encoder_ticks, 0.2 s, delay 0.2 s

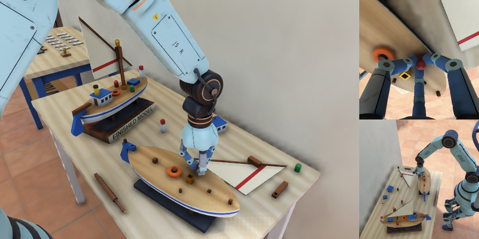R joints 8 28 109 0 36 53, 452 -71 117, 0 -2 -100, 48 -88 1, 12, tips 0 -12 146, 14 8 146, -12 7 146. Torso joints 278. Base. Camera 97 -416 614, 53 63 -57, 76 -65 -1
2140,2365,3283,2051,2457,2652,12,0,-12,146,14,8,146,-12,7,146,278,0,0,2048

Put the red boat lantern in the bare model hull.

2140,2364,3285,2050,2456,2651,14,0,-14,146,16,9,146,-14,8,146,278,0,0,2048
